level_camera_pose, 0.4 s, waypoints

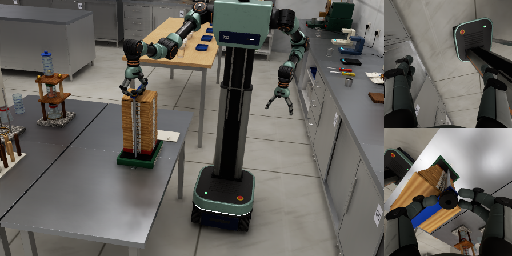R -252 681 1677, 0 100 0, -76 0 -65, 35, tips 0 -27 130, 12 25 130, -12 26 131. L 563 878 2016, 0 100 0, -89 0 46, 126, tips 0 75 145, 12 -74 147, -12 -74 147. Base. Camera 1085, 2 45 89, 100 -4 0
R437670669500600500424500435035t500500500i500500500m500500500 L641719754500600500411500546126t500500500i500500500m500500500 B500500500

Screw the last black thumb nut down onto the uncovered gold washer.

R437670669500600500506500400035
